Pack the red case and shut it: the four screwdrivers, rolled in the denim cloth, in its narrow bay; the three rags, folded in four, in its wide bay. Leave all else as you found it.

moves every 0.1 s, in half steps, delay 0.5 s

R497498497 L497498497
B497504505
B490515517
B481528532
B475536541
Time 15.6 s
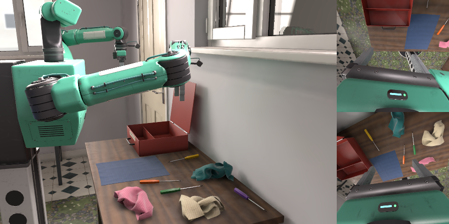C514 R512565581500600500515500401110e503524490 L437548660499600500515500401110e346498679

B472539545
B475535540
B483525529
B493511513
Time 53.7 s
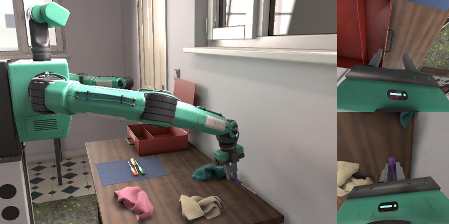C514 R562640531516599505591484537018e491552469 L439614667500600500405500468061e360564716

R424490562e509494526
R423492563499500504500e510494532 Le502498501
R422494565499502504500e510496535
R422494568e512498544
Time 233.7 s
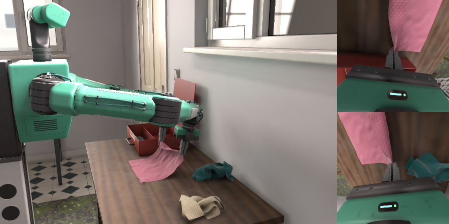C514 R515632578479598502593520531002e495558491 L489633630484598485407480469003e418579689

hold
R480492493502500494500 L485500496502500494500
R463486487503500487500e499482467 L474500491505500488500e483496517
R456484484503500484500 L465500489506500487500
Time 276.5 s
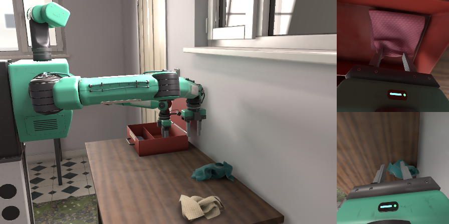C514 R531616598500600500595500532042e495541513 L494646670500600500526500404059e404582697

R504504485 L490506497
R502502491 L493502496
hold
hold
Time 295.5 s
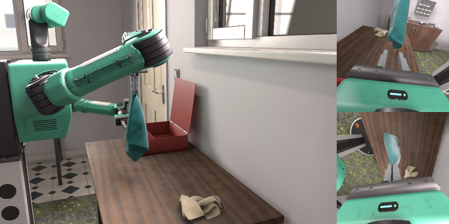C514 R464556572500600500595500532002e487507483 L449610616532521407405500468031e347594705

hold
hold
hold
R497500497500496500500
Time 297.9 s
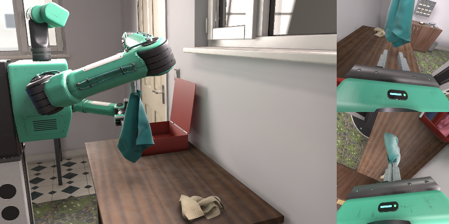C514 R464556571500600500546500589002e490514483 L449610616532521407405500468031e347594706

R498498496500466500500
R498498496500466500500
R498498496500468500500
R498500496500472500500
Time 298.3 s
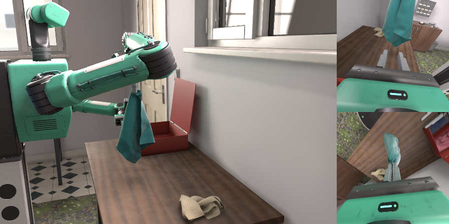C514 R464556571500600500518500598002e491516484 L449610616532521407405500468031e347593705

R498500496500474500500
R498498496500474500500
R500498497500476500500e501504498
R500498497500480500500
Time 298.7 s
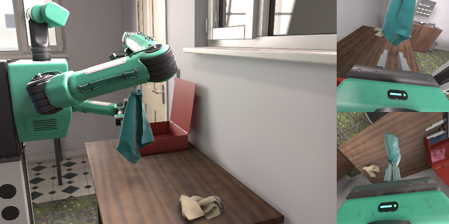C514 R464556571500600500492500600002e491519484 L449610616532521407405500468031e347593705

R498498496501484498500
R498498496501488498500
R498498496500490500500
hold
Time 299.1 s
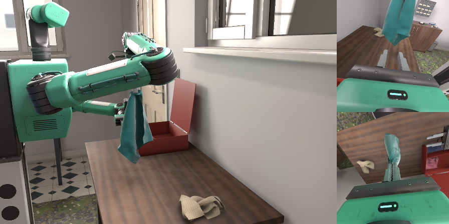C514 R464556570500600500472500596002e492521485 L449610616532521407405500468031e347593705

hold
hold
hold
hold
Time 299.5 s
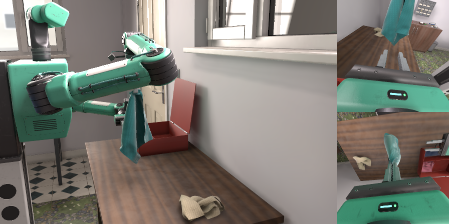C514 R464556570501600500461500592002e492521484 L449610616532521407405500468031e347593705

hold
hold
hold
hold
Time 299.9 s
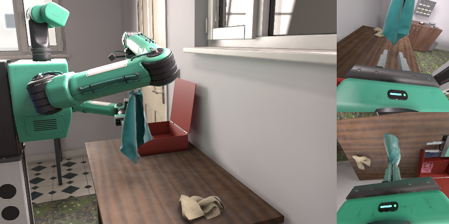C514 R464556570500600500460500592002e492522484 L449610616532521407405500468031e347593705

hold
hold
hold
hold
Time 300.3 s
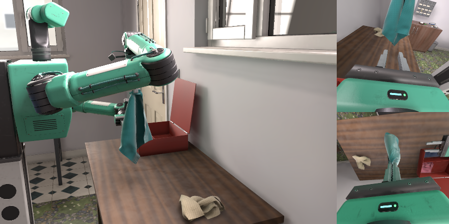C514 R464556570500600500460500592002e492522484 L449610616532521407405500468031e347593705

hold
hold
hold
hold
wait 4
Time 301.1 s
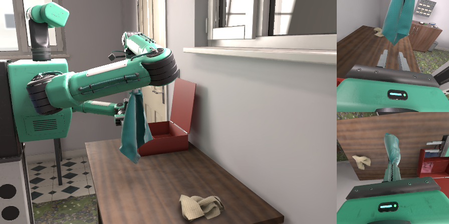C514 R464556570500600500460500592002e492521484 L449610616532521407405500468031e347593705

hold
hold
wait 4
R498500499500502500500
R500500497500506500500 L498498496
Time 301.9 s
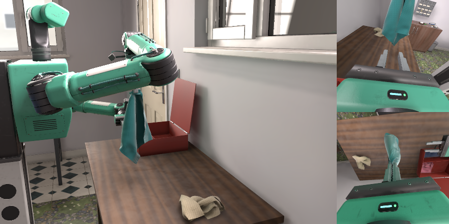C514 R464556570500600500460500592002e492522484 L449610616532521407405500468031e347593705

R498498496500510500500
R498498496500512500500 L498498496
R498498499500512500500 L498498496
R498498499500514500500 L498498496
R498498499500516500500 L498498496
R500498497501518498500 L500498494
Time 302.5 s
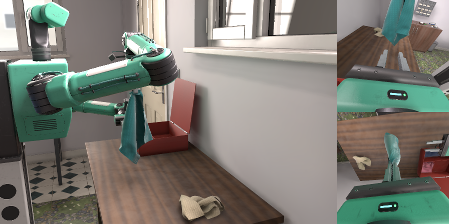C514 R464556570500600500462500592002e492522484 L449610616532521407405500468031e347594705

R500498497501522498500 L500498494
R500498497500522500500 L498498493
R498498499500522500500e497490497
R498500499500526500500 L500498494498500499500
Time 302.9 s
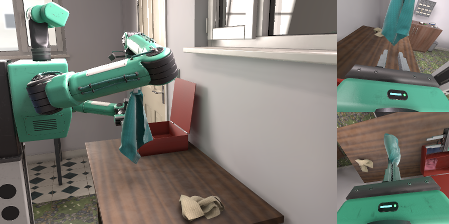C514 R464556570500600500471500596002e492521484 L449610616532521407405500468031e347594705

R500500497500528500500 L498496493
R500498497500528500500
R500498497500528500500 L498498493
R500498497501528498500 L498498493
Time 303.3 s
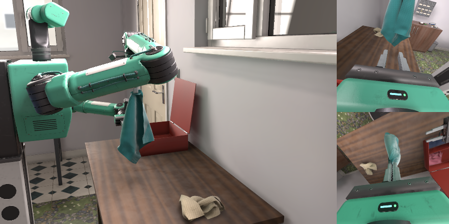C514 R465556570500600500487500599002e492520484 L449610615532521407405500468031e347594705

R500498497501530498500 L498498493
R498498499500532500500 L498496493500500500497
R498498499500532500500e495486496 L499496492
R500500497500534500500
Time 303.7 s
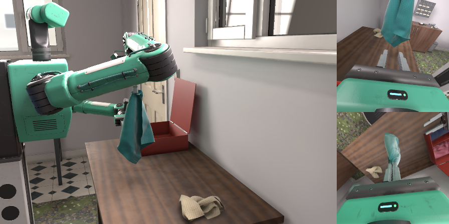C514 R465556570500600500507500600002e491518483 L449610614532520407405500468031e347595705

R500498497500534500500 L500498494
R501498498502534501500 L498498493500500500497
R501498498500536500500 L499496492
R500498497500536500500 L499496492
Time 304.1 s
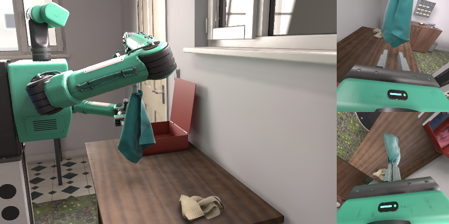C514 R465556570500600500530500595002e490516483 L449609613532520407405500468031e348595705

R498498499500536500500 L498498493
R500498497500536500500 L498498493
R500498497501536498500e494486498 L498498493498500499500
R500500497501538498500 L499498492
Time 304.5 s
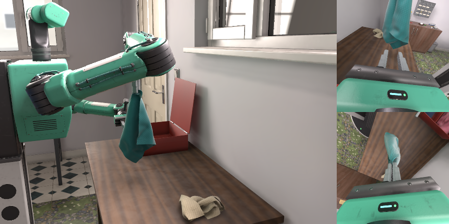C514 R466556570500600500554500584002e489514482 L449609612532520407405500468028e348595705

R498500499500538500500 L499498492
R500498500500534500500
R501498498500520500500 L498498496
R498498496500506500500
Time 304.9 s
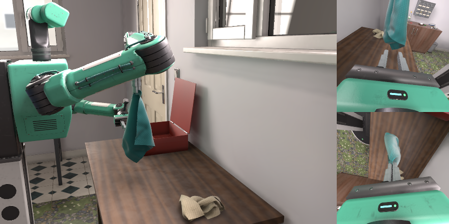C514 R466556571500600500575500566002e489512482 L449609611532520407405500468028e349596704

R497498497
hold
hold
R500500497500516500500 L498498496
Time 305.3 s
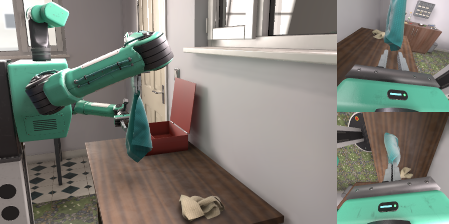C514 R466556571500600500591500542002e488509481 L449609609532519407405500468028e349597704

R500500497500534500500 L500496494
R500498497500538500500e493486496 L499496492
R500496497500536500500 L499498492
R498498499500536500500 L498498493
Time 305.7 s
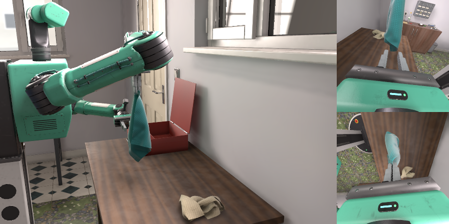C514 R466556571500600500592500539002e488509481 L449609609532519407405500468028e349597704

R498498499501536498500 L498496493
R500498497501536498500 L499498492
R500498497500536500500 L499498492
R500500497500534500500 L498498493
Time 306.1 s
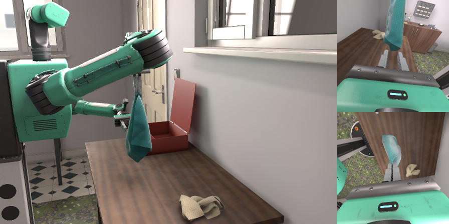C514 R467556571500600500598500520002e487507481 L449609608532519407405500468028e350597704

R500500500500532500500e494486500 L498498493498500499500
R498498499500532500500 L498496493
R498498499500532500500 L498496493
R500498497500532500500 L498498493
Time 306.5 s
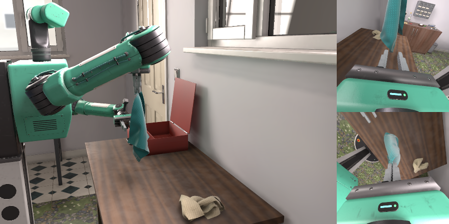C514 R467556571500600500600500493002e485505480 L449608607532519407405500468028e350597704

R500498497500530500500 L498498493
R500498497501530498500
R498498499501528498500 L500498494
R498498499500526500500 L500498494
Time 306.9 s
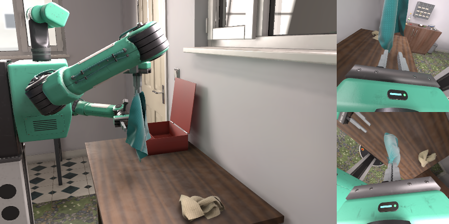C514 R467556571500600500594500467002e484502480 L449608606532518407405501468028e351598703

R500500497500524500500 L500498494
R500500497500522500500e496490499 L500498494
R500498497500522500500
R498498499500522500500 L497498495
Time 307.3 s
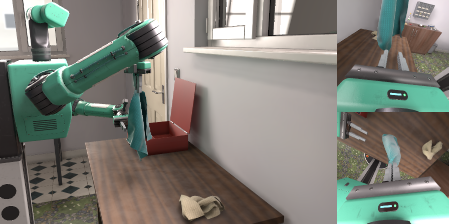C514 R467556571500600500584500445002e483500480 L449608605532518407405500468028e351598703

R498498499500520500500 L497498495499500502500
R498498499500518500500 L500498494
R498498499501516498500
R498498496501514498500 L498498496
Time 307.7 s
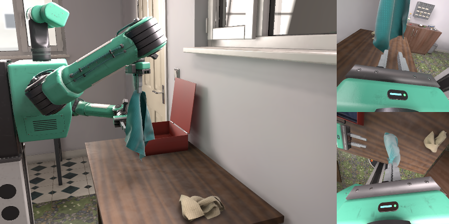C514 R468556571500600500572500431002e482498480 L449608604532518407405500468028e352599703

R498498496500512500500
R498498499500510500500
R498500499500508500500 L500498497
hold
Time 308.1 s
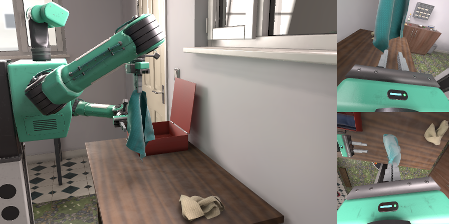C514 R468556571500600500560500420002e482497480 L449608603532518407405500468028e352599703

hold
hold
hold
hold
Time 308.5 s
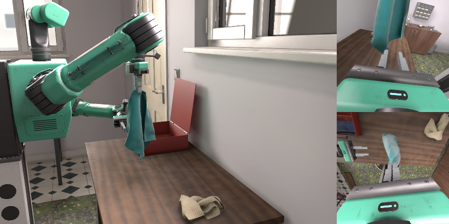C514 R468556571500600500553500415002e481496480 L449608603532518407405500468028e352599702

hold
hold
hold
hold
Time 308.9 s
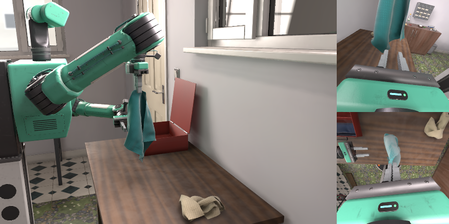C514 R468556571500600500551500414002e481496480 L449608603532518407405500468028e352599702

hold
hold
hold
hold
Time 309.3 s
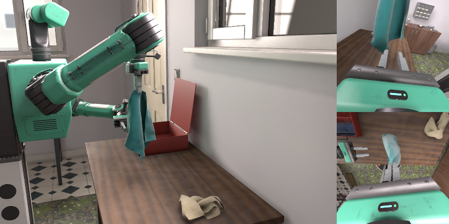C514 R468556571500600500551500414002e481496480 L449607603532518407405500468028e352599702

hold
hold
hold
hold
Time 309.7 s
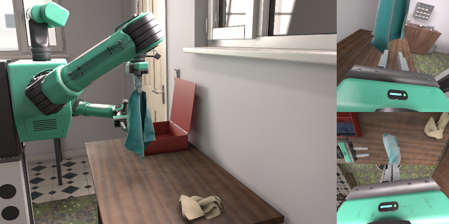C514 R468556571500600500551500414002e481496480 L449607603532518407405500468028e352599702

hold
hold
hold
hold
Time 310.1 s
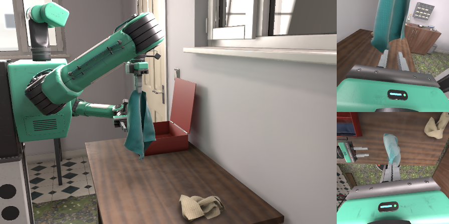C514 R468556571500600500551500414002e481496480 L449608603532518407405500468028e352599702

hold
hold
hold
hold
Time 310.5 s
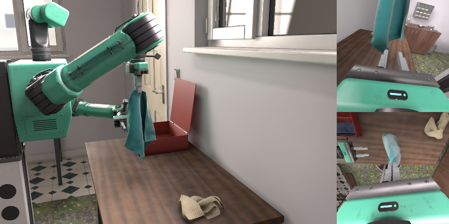C514 R468556571500600500551500414002e481496480 L449608603532518407405500468028e352599702

hold
hold
hold
hold
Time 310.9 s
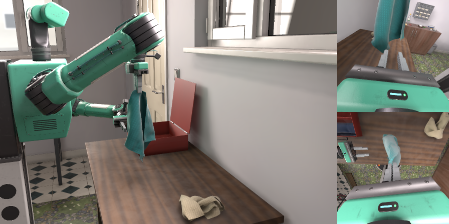C514 R468556571500600500551500414002e481496480 L449607603532518407405500468028e352599702

hold
hold
L498496477498510499497
L501494456497520497500
